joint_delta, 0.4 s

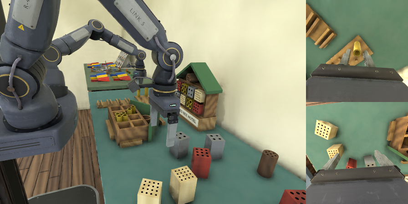R joints 5 25 -16 105 -17 46 -8, 423 -346 937, 0 0 -100, -1 100 0, 110. L joints 29 55 22 64 -43 63 -42, 582 382 864, 0 0 -100, 70 71 0, 40. Torso joints 542. Base. Camera 223 -758 1201, 36 87 -35, 93 -36 4

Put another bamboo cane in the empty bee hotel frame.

L500499500501500499501476 B500500500
